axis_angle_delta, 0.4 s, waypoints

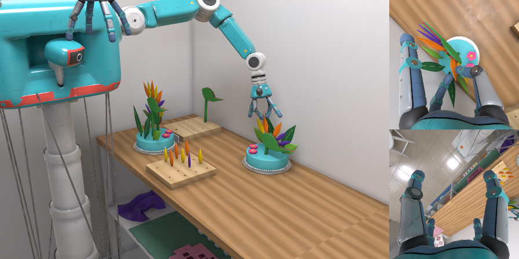R 419 21 604, 0 0 -100, 0 100 0, 126, tips 0 -73 123, 72 0 123, 0 72 123, -72 0 123. L 287 708 214, 27 2 -96, 1 -100 -2, 11, tips 0 12 122, 87 0 116, 0 -13 122, -83 0 119. Base. Camera 1336 -329 738, -77 52 -37, 56 83 -1

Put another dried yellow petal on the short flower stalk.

right position: -0.1 0.0 0.0; thumb: 0.0 0.0 0.0; middle: 0.0 0.0 0.0
left position: -1.3 -1.4 5.6; rotation: 0.19 0.04 0.98 0.9; gripper: 2.3; thumb: 0.0 0.7 0.1; index: 0.6 0.0 -0.5; middle: 0.0 -0.5 0.0; ring: -1.2 0.0 -0.8
